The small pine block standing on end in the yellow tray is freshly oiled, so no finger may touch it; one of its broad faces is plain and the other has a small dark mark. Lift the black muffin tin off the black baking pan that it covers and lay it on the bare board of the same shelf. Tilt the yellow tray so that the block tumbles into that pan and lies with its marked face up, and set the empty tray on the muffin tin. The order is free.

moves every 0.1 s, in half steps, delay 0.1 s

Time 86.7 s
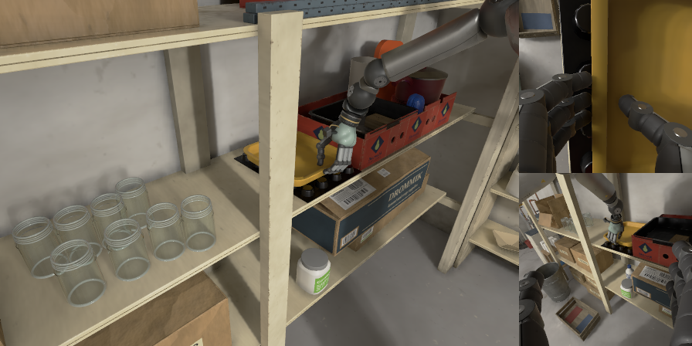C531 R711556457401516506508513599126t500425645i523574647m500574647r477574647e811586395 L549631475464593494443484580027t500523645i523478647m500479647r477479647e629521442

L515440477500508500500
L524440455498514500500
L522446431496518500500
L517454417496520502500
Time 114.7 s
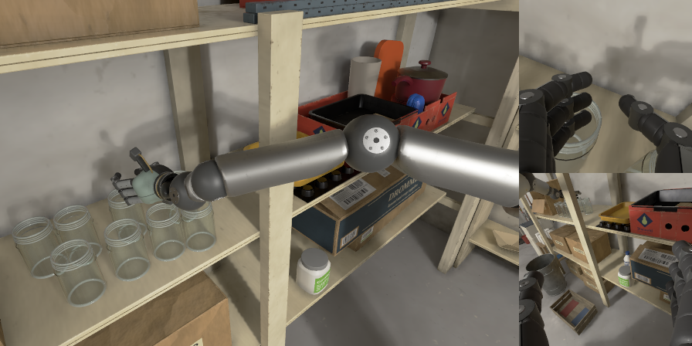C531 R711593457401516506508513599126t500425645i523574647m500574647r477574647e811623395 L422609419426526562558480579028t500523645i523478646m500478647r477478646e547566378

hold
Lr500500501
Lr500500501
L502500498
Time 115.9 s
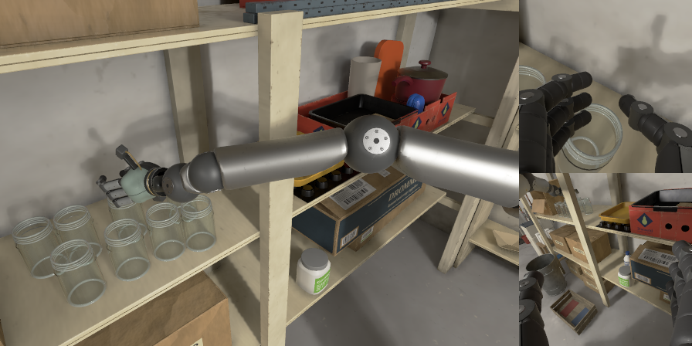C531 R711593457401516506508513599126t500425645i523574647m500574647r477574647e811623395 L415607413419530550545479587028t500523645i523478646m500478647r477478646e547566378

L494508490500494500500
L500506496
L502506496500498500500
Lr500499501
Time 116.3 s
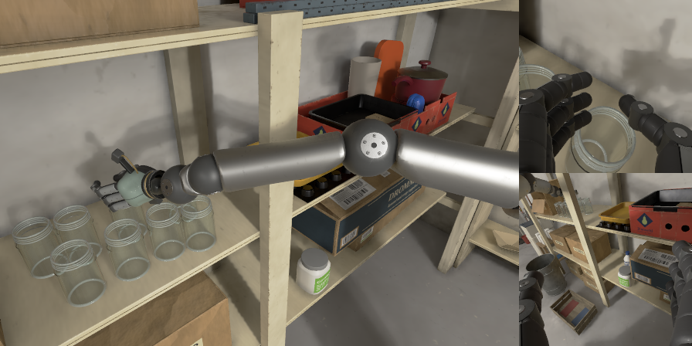C531 R711593457401516506508513599126t500425645i523574647m500574647r477574647e811623395 L413609411416530546541479589028t500523645i523478646m500478647r477479646e547568378

hold
hold
Lr500498501
hold
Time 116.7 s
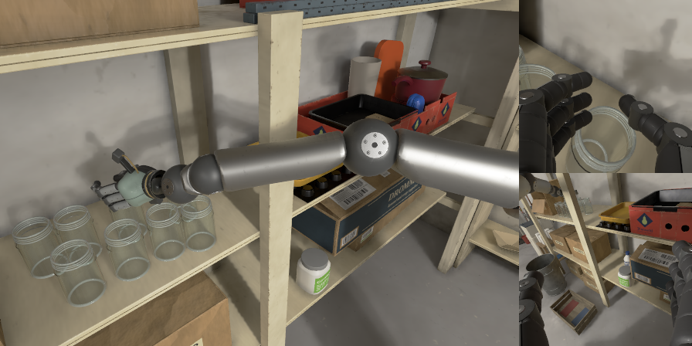C531 R711593457401516506508513599126t500425645i523574647m500574647r477574647e811623395 L413609411416530545541480589028t500523645i523478646m500478647r477479646e547568378

hold
L504504498500502500500r500497501
L506504502500504500500
L510504506500508498500
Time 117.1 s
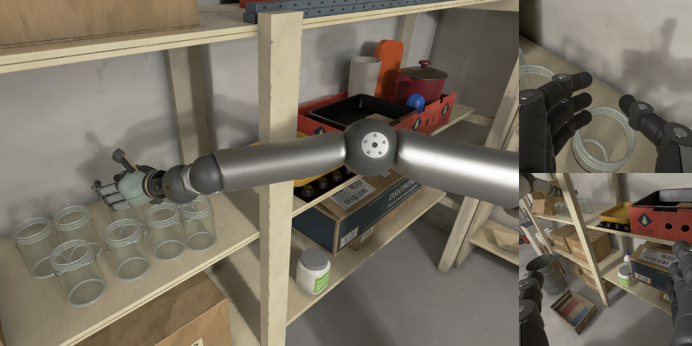C531 R711593457401516506508513599126t500425645i523574647m500574647r477574647e811623395 L413608411416530546541480589028t500523645i523478646m500478647r477479647e547568378

L514506510502514498500r500498500
L518506515502518498500
L519504517502520500500
L519502519502522500500r500501500
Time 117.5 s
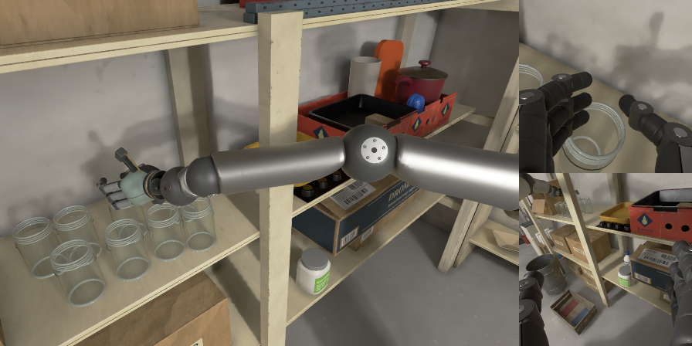C531 R711593457401516506508513599126t500425645i523574647m500574647r477574647e811623395 L416609414422531554550480584028t500523645i523478646m500478647r477476647e546570376

L519502517502520498500
L516502513500516498500r500503500
L512500508502512500500
L510498504502508500500
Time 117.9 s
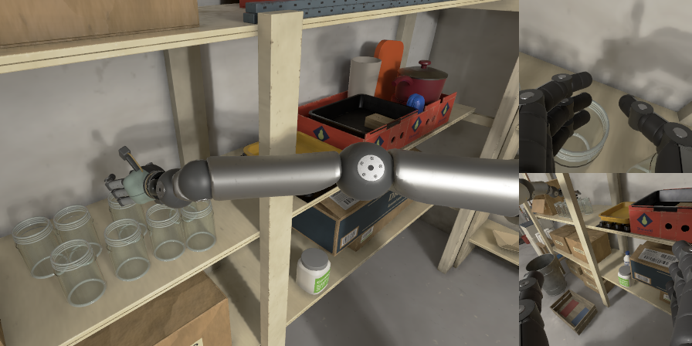C531 R711593457401516506508513599126t500425645i523574647m500574647r477574647e811623395 L419610419430531564561480577028t500523645i523478646m500478647r477477647e544575371

hold
hold
hold
L502488496498498504500r500501499
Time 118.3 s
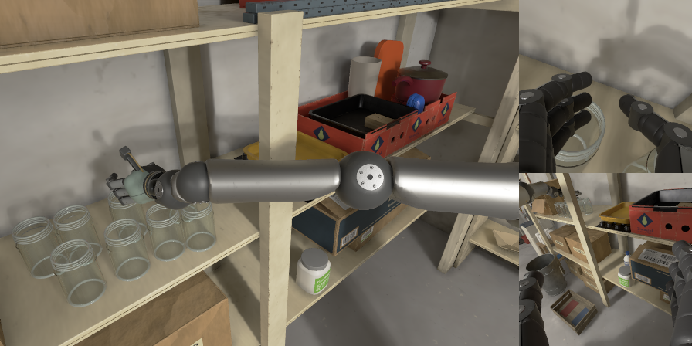C531 R711593457401516506508513599126t500425645i523574647m500574647r477574647e811623395 L419610419431531566563479575028t500523645i523478646m500478647r477478647e544578369

L498482494496494506500
L489480484492488506500
L477484469490480506500r500499500
L465490459492474504500
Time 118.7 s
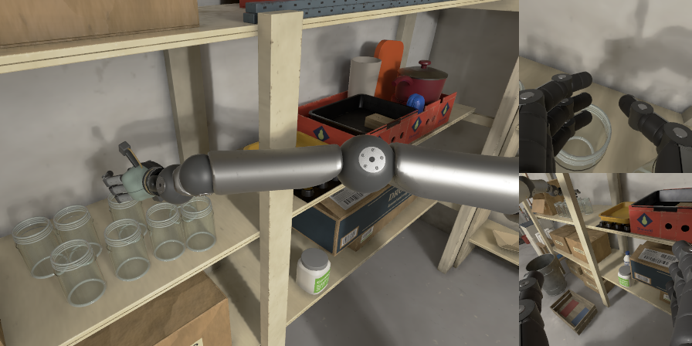C531 R711593457401516506508513599126t500425645i523574647m500574647r477574647e811623395 L417607417426531559558485580028t500523645i523478646m500478647r477479646e545573373

L463500457494472502500
L471516465496478500500
L485526481496488500500
L494526490498494500500
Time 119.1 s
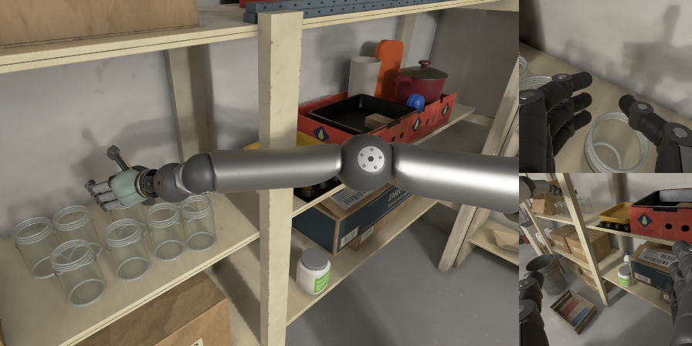C531 R711593457401516506508513599126t500425645i523574647m500574647r477574647e811623395 L410609409417533545544489589028t500523645i523478646m500478647r477478646e545573374

L502518496
L508510500500500498500
L510500504500502498500
L514496508500506500500
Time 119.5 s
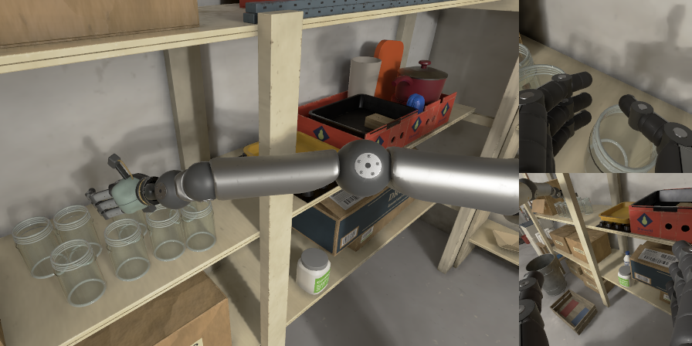C531 R711593457401516506508513599126t500425645i523574647m500574647r477574647e811623395 L410613409417534543542490590028t500523645i523478646m500478647r477478646e545576374

L518496515500508500500
L517498517500508500500
L517496521500510500500
L517498521500510500500r500501500
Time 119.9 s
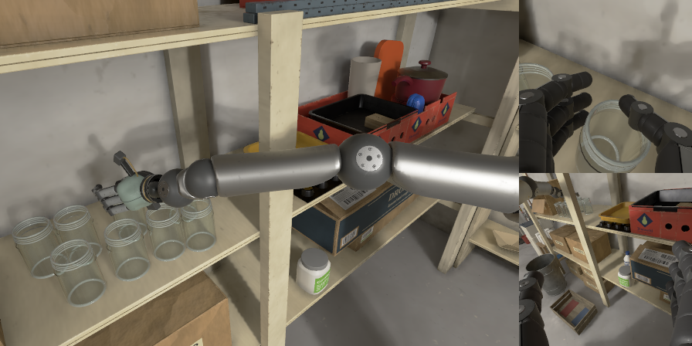C531 R711593457401516506508513599126t500425645i523574647m500574647r477574647e811623395 L412613413419534548547490587028t500523645i523478646m500478647r477477646e545574376

L517498521500510500500r500502500
L517498519500510500500
L515498517500508500500
L514498514502506500500r500503500
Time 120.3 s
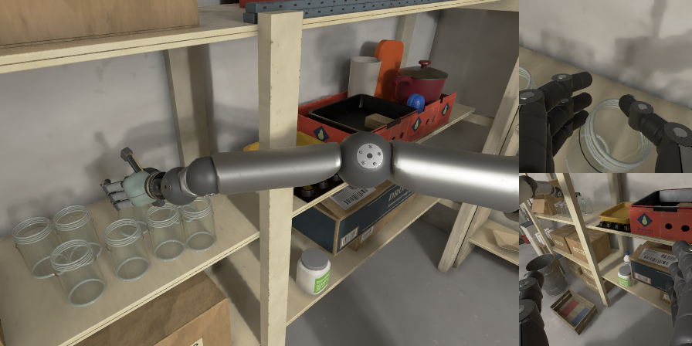C531 R711593457401516506508513599126t500425645i523574647m500574647r477574647e811623395 L415613418423534553554491584028t500523645i523478646m500478647r477476647e546573377

L510498510502504500500
Lr500503500
L504500498
hold
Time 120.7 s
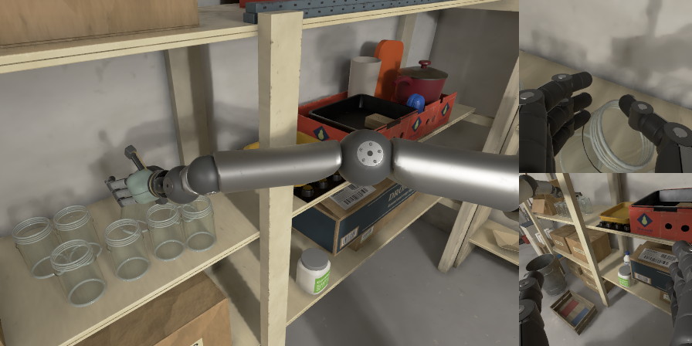C531 R711593457401516506508513599126t500425645i523574647m500574647r477574647e811623395 L417613420424533555556490582028t500523645i523478646m500478647r477478647e546573378

hold
hold
L500500494
L498500490500498498500
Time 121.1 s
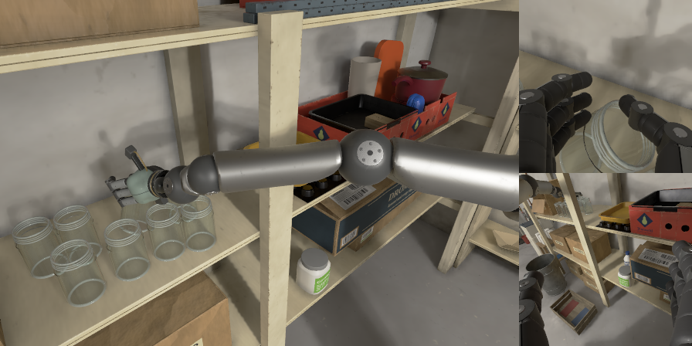C531 R711593457401516506508513599126t500425645i523574647m500574647r477574647e811623395 L417613420424533556556490582028t500523645i523478646m500478647r477479647e546573378

L495500484500494498500r500501499
L491500480500492500500
L489500480500492500500
L491498478500492500500
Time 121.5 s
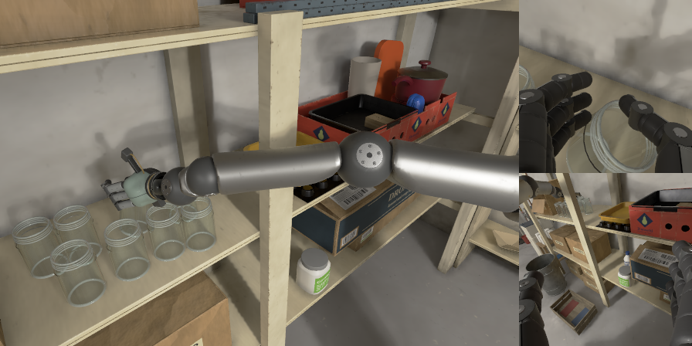C531 R711593457401516506508513599126t500425645i523574647m500574647r477574647e811623395 L415613417422534552552490585028t500523645i523478646m500478647r477479646e546573377

L491496478500492500500
L491496480500492500500
L493498482500492500500
L494498486500494500500r500501500
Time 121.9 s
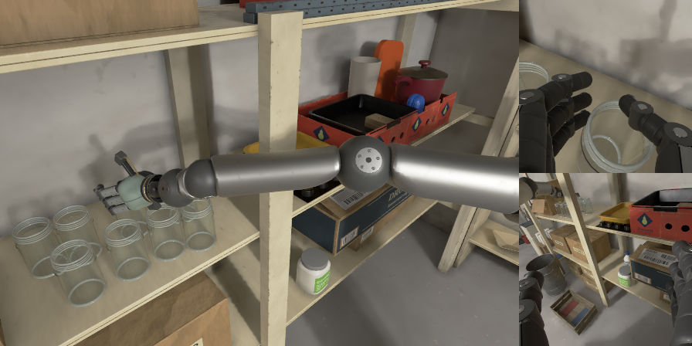C531 R711593457401516506508513599126t500425645i523574647m500574647r477574647e811623395 L412614413419535548547490588028t500523645i523478646m500478647r477479646e545575376

L496496488500494500500r500500501
L496498486500494500500r500499500
L498496490r500499500
L500498492502496500500
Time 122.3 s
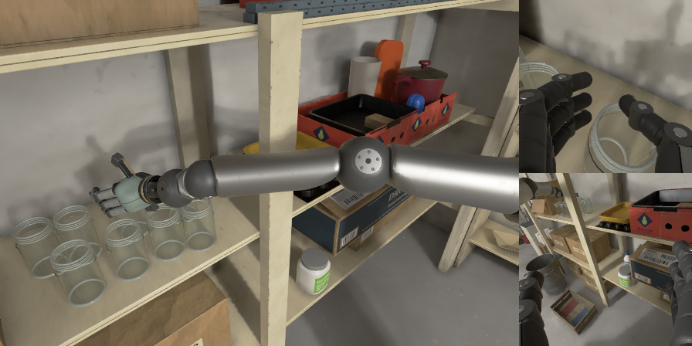C531 R711593457401516506508513599126t500425645i523574647m500574647r477574647e811623395 L411614411417535544544490589028t500523645i523478646m500478647r477479647e545575376

hold
L502496498500500500500
hold
hold
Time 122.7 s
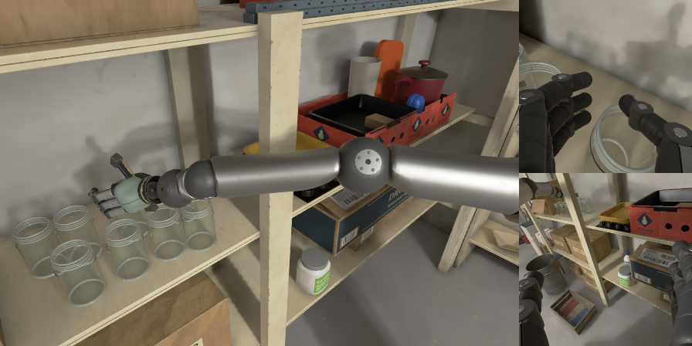C531 R711593457401516506508513599126t500425645i523574647m500574647r477574647e811623395 L410614410417535544543490590028t500523645i523478646m500478647r477478646e545575376

hold
hold
L506490496498500500500t500504500i500497500m500497500r500497500
L508480494496502498500t500507500i500494500m500493500r500493500
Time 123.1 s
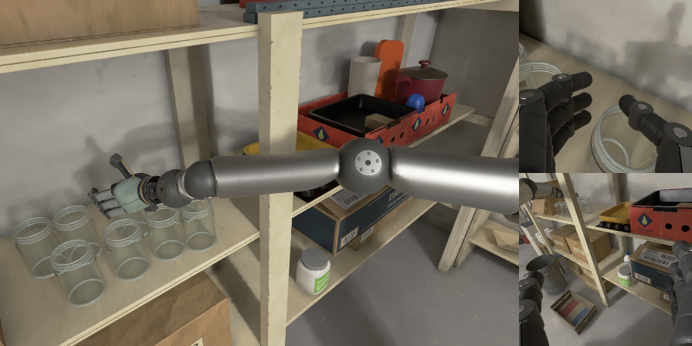C531 R711593457401516506508513599126t500425645i523574647m500574647r477574647e811623395 L410614410417535543543490590028t500523645i523478646m500478647r477478646e545576376

L512472494494502496500t500510500i500491500m500490500r500490500
L514470492492502496500t500511500i500489500m500489500r500489500
L514476496492502496500t500512500i500488500m500489500r500489500
L516486499494502496500t500512500i500488500m500488500r500488500e504478504
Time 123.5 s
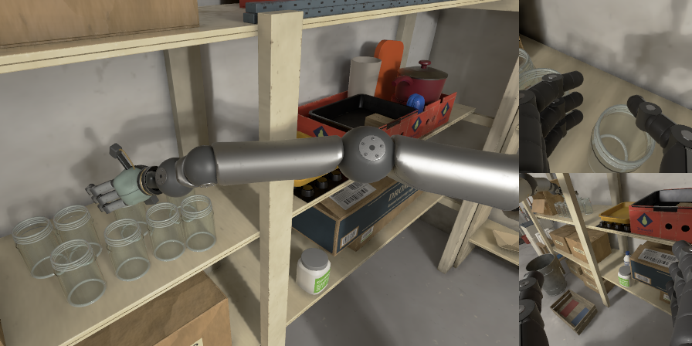C531 R711593457401516506508513599126t500425645i523574647m500574647r477574647e811623395 L412608409419539543544493590049t500533645i523467647m500467647r477467647e546571377

L516492501494504498500t500513500i500488500m500488500r500488500
L518496503494504498500t500513500i500488500m500488500r500488500
L518498503494502496500t500511500i500491500m500490500r500490500
L518496505496502496500i500494500r500494500
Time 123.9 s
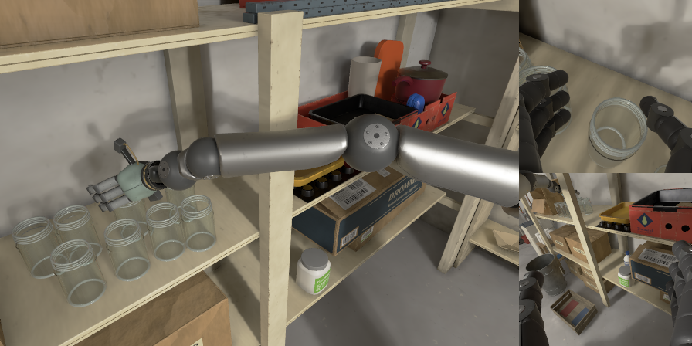C531 R711593457401516506508513599126t500425645i523574647m500574647r477574647e811623395 L415608410421543543546496589077t500548645i523453647m500453647r477453647e547566379

L518496503496504498500
L518496503496504498500
L516496503494504496500
L516496503
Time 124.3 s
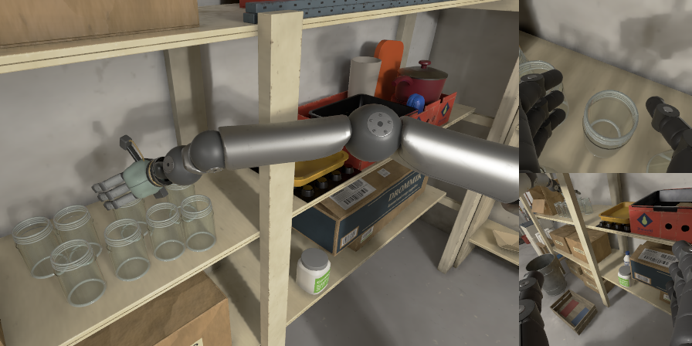C531 R711593457401516506508513599126t500425645i523574647m500574647r477574647e811623395 L419608411423546543548498588086t500552645i523449647m500449647r477449647e549563382

L514496502496502498500
L510498500
L506496500
L504498498
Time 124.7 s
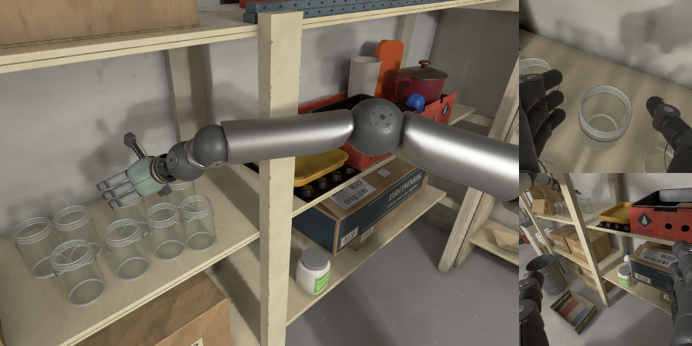C531 R711593457401516506508513599126t500425645i523574647m500574647r477574647e811623395 L421608412424549543549500587086t500553645i523449647m500449647r477449647e550561384

hold
hold
L502502498498502498500
L502512498496500496500
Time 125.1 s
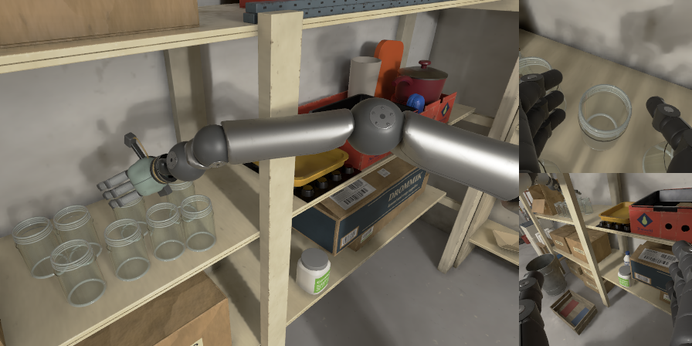C531 R711593457401516506508513599126t500425645i523574647m500574647r477574647e811623395 L421608412424549543549500587086t500553645i523449647m500449647r477449647e550561384

L502522498496500494500
L502530498496500492500
L502532498496500494500
L502526498
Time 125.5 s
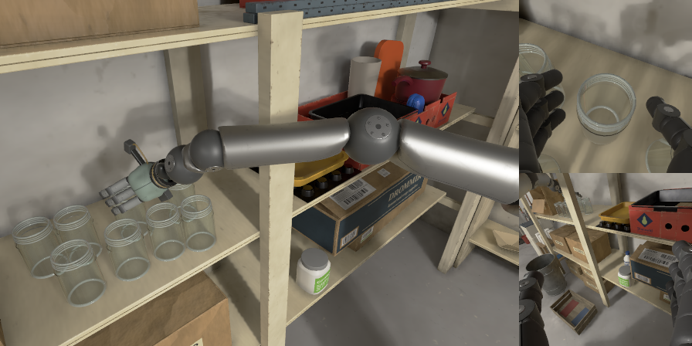C531 R711593457401516506508513599126t500425645i523574647m500574647r477574647e811623395 L421614412427554541549500587086t500553645i523449647m500449647r477449647e549564382

L502518498500500498500
L504510498
hold
hold
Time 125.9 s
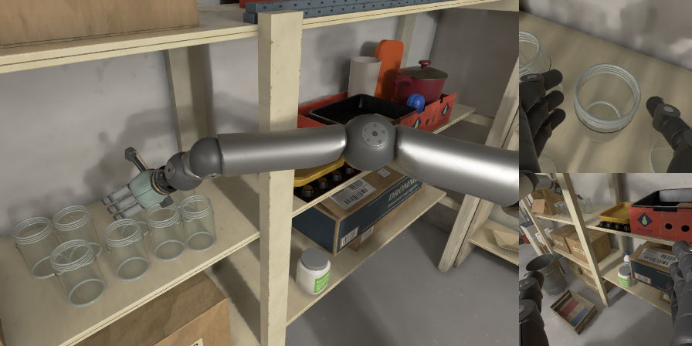C531 R711593457401516506508513599126t500425645i523574647m500574647r477574647e811623395 L421618412427555541549500587086t500553645i523449647m500449647r477449647e548567382

hold
Lt500496500i500503500m500503500r500503500
Lt500492500i500507500m500506500r500507500
Lt500489500i500510500m500509500r500510500
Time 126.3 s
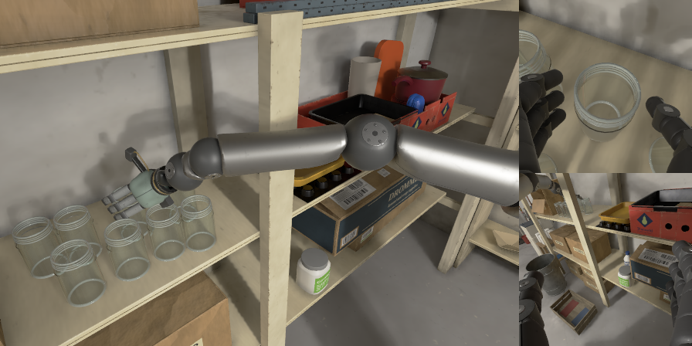C531 R711593457401516506508513599126t500425645i523574647m500574647r477574647e811623395 L421618413427555541549500587084t500551645i523450647m500450647r477451647e548567382

Lt500490500i500511500m500511500r500511500
Li500505500m500510500r500505500
Lt500495500i500505500m500505500r500505500
Lt500506500i500501500m500500499r500501500
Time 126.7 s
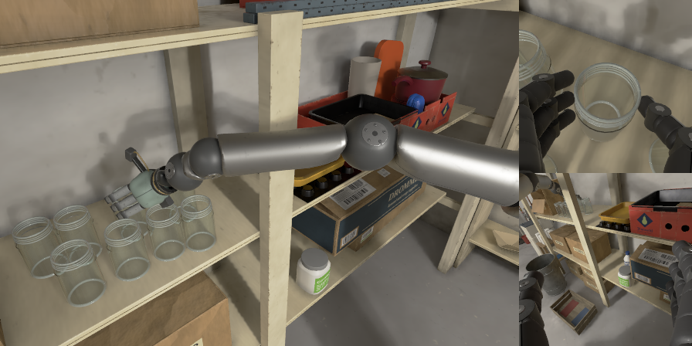C531 R711593457401516506508513599126t500425645i523574647m500574647r477574647e811623395 L421618413427555541549500587063t500542646i523460647m500462647r477461647e548567382

Lt500502500i500502500m500500499r500502500
Lt500492498i500508499m500507499r500508499
Lt500486498i500510499m500510499r500510499
Lt500501500i500501500m500500501r500501500
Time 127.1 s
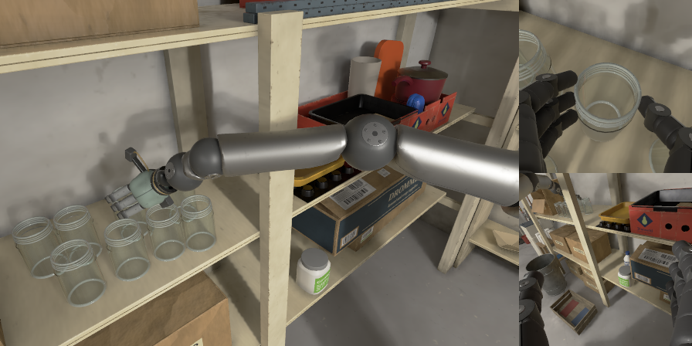C531 R711593457401516506508513599126t500425645i523574647m500574647r477574647e811623395 L421618412427555541549500587060t500541645i523466646m500464646r477465646e548567382

Lt500497500i500499500m500501500r500502500
Lt500492499i500501500m500504500r500504500
Lt500488498m500506499r500506499
Li500503499
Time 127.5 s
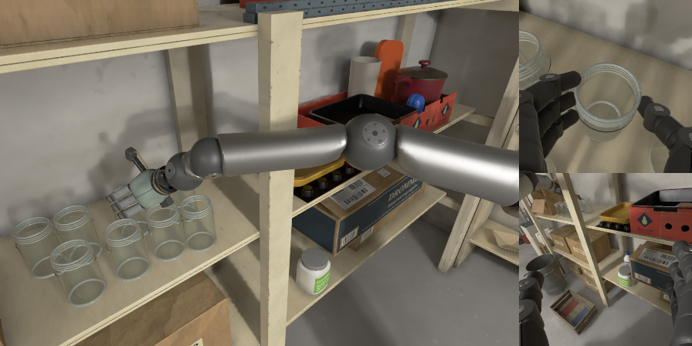C531 R711593457401516506508513599126t500425645i523574647m500574647r477574647e811623395 L421618413427555541549500587059t500541645i523468646m500464646r477465647e548567382

Li500503500m500507499r500507499
Lt500493499i500501500m500506499r500506499
Lt500495500i500499501m500505500r500505500
Lt500496500m500504500r500504500
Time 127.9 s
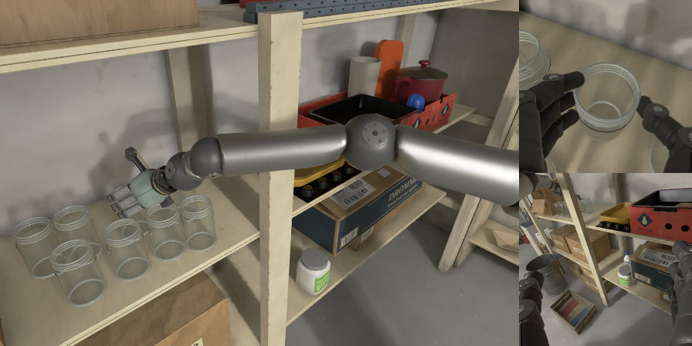C531 R711593457401516506508513599126t500425645i523574647m500574647r477574647e811623395 L421618413427555541549500587059t500540645i523470646m500464646r477465647e548567382

Lt500497500i500498500m500503500r500503500
hold
L500498496
hold
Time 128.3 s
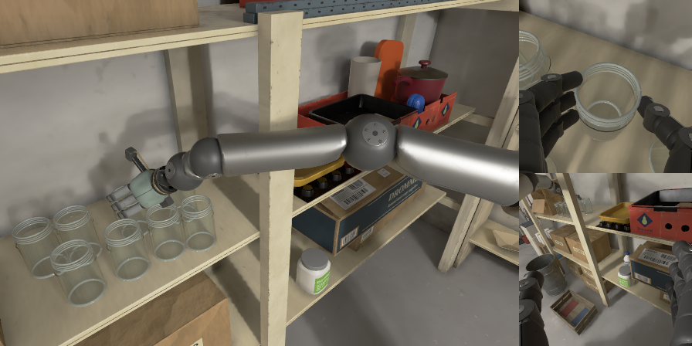C531 R711593457401516506508513599126t500425645i523574647m500574647r477574647e811623395 L421618413427555541549500587059t500541645i523469646m500464647r477465647e548567382

Lt500495499m500504499r500504499
Lt500494499i500501500
hold
Lt500492500m500504500
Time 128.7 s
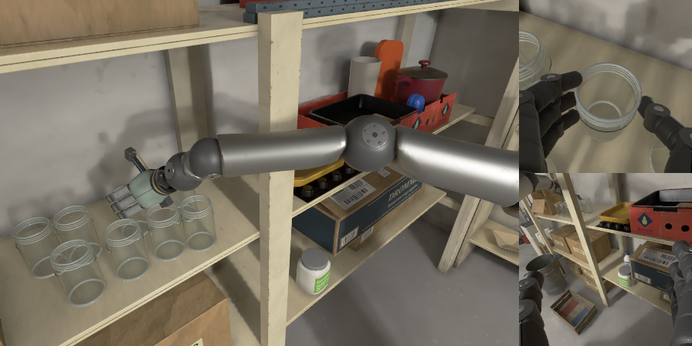C531 R711593457401516506508513599126t500425645i523574647m500574647r477574647e811623395 L421618412427555541549500587059t500541645i523469646m500465646r477465647e548568381

L504496496t500488499i500503499m500506499r500506499
L506494498500502500500t500487498i500504499m500507499r500507499
L510492502500508502500t500488499i500503500m500508499
L512490504500512502500t500490499i500501500
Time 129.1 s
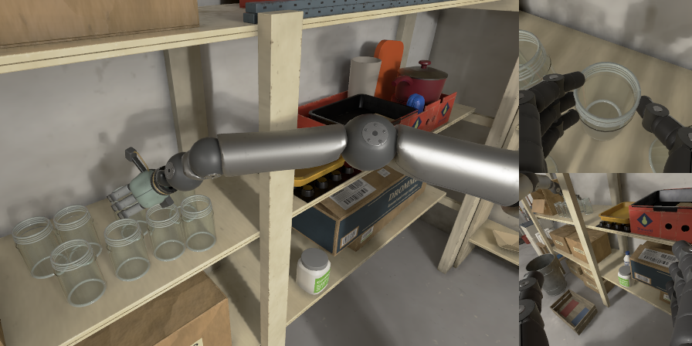C531 R711593457401516506508513599126t500425645i523574647m500574647r477574647e811623395 L421618413428555542550500586058t500539645i523472645m500464646r477465647e548567382

L516490507500514500500t500491499i500499500m500507499r500506499
L518492509502516500500t500493499m500506499
L518496509502516500500i500498500r500505499
L516498507500512500500t500494500
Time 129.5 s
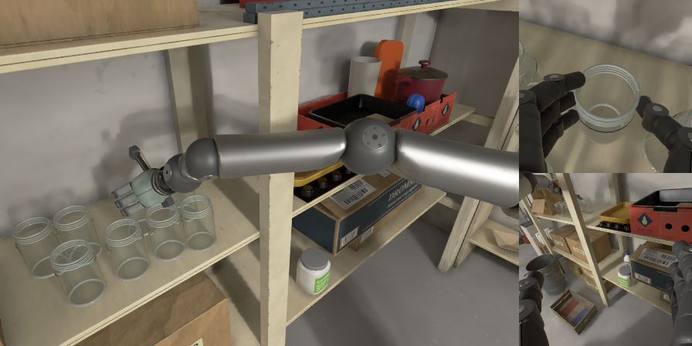C531 R711593457401516506508513599126t500425645i523574647m500574647r477574647e811623395 L424617415433555550559500580058t500540645i523471646m500464646r477465647e547568379

L512498502500508500500i500499501
L508500500
L506498498502502500500t500491499i500501500m500507499r500506499
L504498498
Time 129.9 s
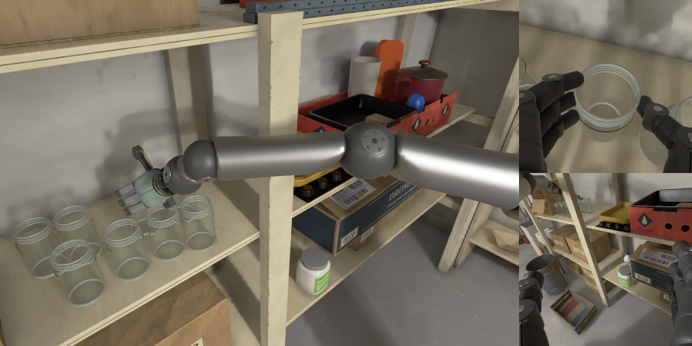C531 R711593457401516506508513599126t500425645i523574647m500574647r477574647e811623395 L426618416436555553563500577058t500540645i523470646m500464646r477465646e546569378

hold
hold
Lt500493499m500505500r500504500
Lt500498500m500502500r500501500
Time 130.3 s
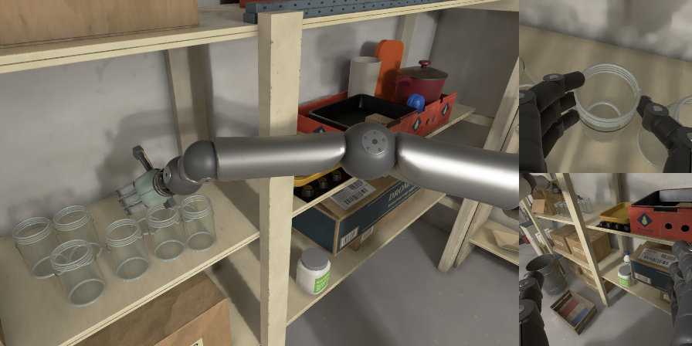C531 R711593457401516506508513599126t500425645i523574647m500574647r477574647e811623395 L426618416436555554564499577058t500540645i523471646m500464646r477465646e546569377

Lt500501500i500499500m500499500r500499500
hold
Lt500501500i500498500m500499500r500499500
Lt500501500i500498500m500499500r500499500
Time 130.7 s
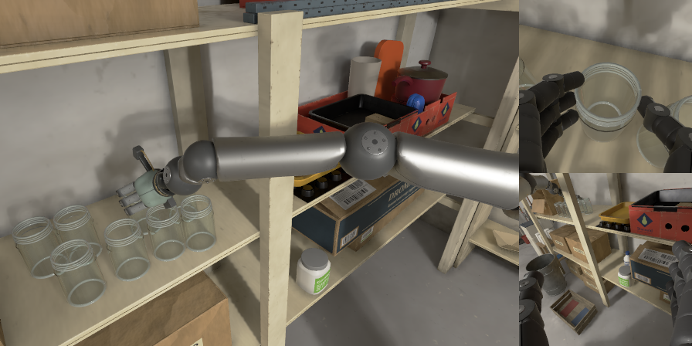C531 R711593457401516506508513599126t500425645i523574647m500574647r477574647e811623395 L426618416436555554564499577061t500542645i523470646m500463646r477464646e546569377

Lt500503500i500496500m500497500r500497500
Lt500507500i500491500m500493500r500492500
Lt500509500i500486501m500492500r500491500
Lt500509499
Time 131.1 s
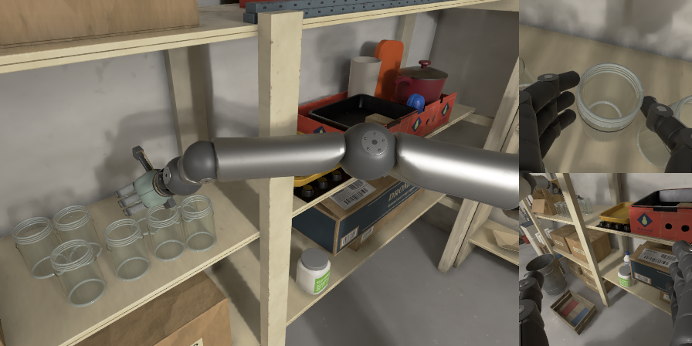C531 R711593457401516506508513599126t500425645i523574647m500574647r477574647e811623395 L426618416436555554564499577070t500546645i523464646m500459647r477459647e546569377

Lt500503499
L502496498t500499500i500497500
Lt500498500i500497500m500497500r500498500
L504490496t500501500i500495500m500495500r500495500
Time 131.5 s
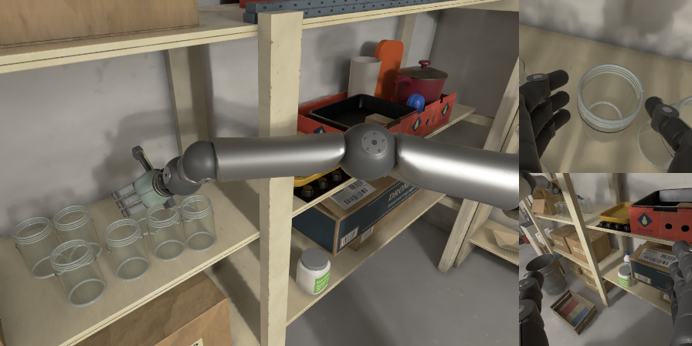C531 R711593457401516506508513599126t500425645i523574647m500574647r477574647e811623395 L426618416436555553564499577078t500551645i523455647m500455646r477455646e546569377

L508480494
L512466492
L518456487t500501500i500499500m500499500r500499500
L533456483500500502500t500501500i500498500m500498500r500498500
